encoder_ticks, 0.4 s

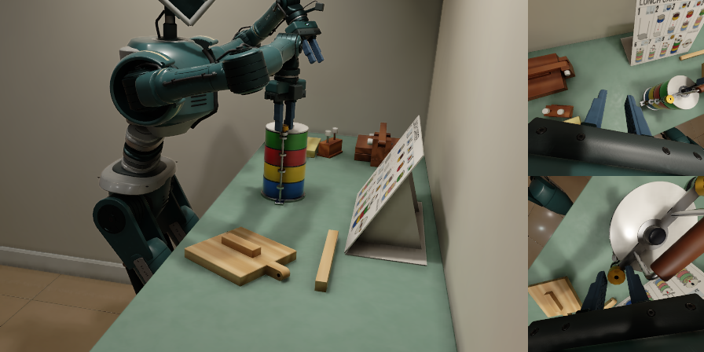R joints 106 26 -87 111 -73 94 -60, 364 -50 223, 0 -1 -100, 55 84 -1, 30. L joints 117 79 -75 121 -74 87 18, 399 285 362, 52 -30 -80, -50 -87 0, 30. Torso joints 390. Base. Camera 602 -1523 590, -18 93 -32, 98 20 4
3256,2341,1057,3316,1216,3121,1362,30,3376,2945,1192,3420,1209,3034,2247,30,390,0,0,2048

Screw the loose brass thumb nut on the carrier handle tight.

3210,2334,1108,3312,1190,3168,773,30,3376,2945,1192,3420,1209,3034,2247,30,390,0,0,2048
